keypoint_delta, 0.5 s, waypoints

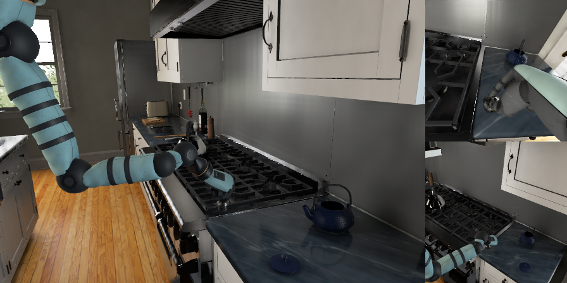R 25 420 950, 0 92 39, 100 -1 1, 0, tips 14 37 124, 21 56 125, 5 44 64, -12 41 57, -27 39 52. Base. Camera 516, -1 23 97, 100 2 0

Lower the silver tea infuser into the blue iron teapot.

R568468427489492516498493516t504513496i499488495m500501499r500501499l500501499
